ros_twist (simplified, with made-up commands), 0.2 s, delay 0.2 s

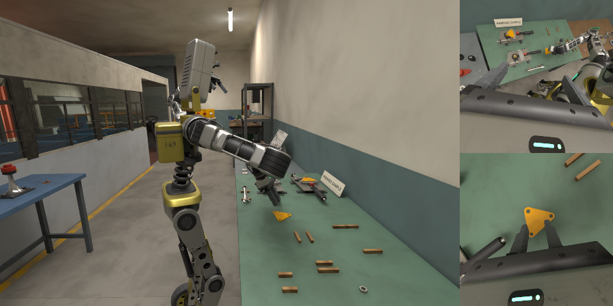R 347 -258 69, 36 -34 -87, -69 -72 -1, 32. L 256 235 573, 37 -61 -70, -77 -62 14, 110. Base. Camera -139 -1044 495, 32 92 -22, 94 -33 -2

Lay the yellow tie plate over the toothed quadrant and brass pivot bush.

right_twist: {linear: {x: 0.000, y: 0.000, z: 0.000}, angular: {x: 0.00, y: 0.00, z: 0.00}}
right_gripper: {position: 0.032}
left_twist: {linear: {x: 0.000, y: 0.000, z: 0.000}, angular: {x: 0.00, y: 0.00, z: 0.00}}
left_gripper: {position: 0.110}
cmd_vel: {linear: {x: 0.000, y: 0.000}, angular: {z: 0.00}}
